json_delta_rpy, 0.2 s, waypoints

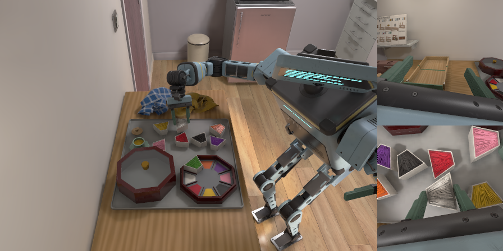R 524 -345 73, 12 46 -88, 97 -25 0, 56. L 430 453 388, 97 -25 -7, -26 -92 -30, 110. Base. Camera 954 577 970, -34 -66 -67, -89 45 0

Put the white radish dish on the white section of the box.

{"right": {"position": {"x": 10.0, "y": 31.4, "z": 21.4}, "rotation": {"roll": 0.0, "pitch": 0.0, "yaw": -1.5}, "grip": 0.46}, "left": {"position": {"x": 0.1, "y": 0.3, "z": -0.2}}, "base": {"forward": -0.2, "left": -0.1, "turn_left": 0.0}}
